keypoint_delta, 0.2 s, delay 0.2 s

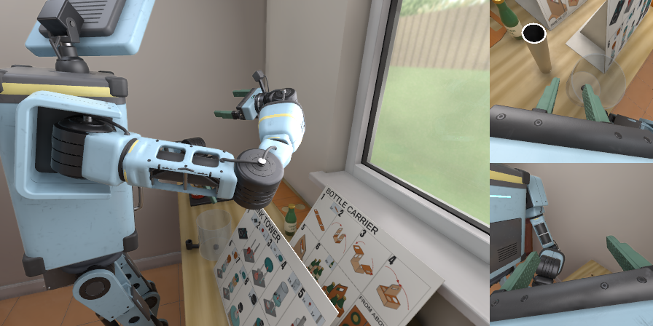R -58 147 842, -84 7 54, 47 -40 78, 110. L -99 469 776, 46 77 -44, -70 0 -72, 39. Base. Camera 641, -1 40 92, 100 1 0

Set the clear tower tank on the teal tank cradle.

R500500500 L519536482502498497502498497
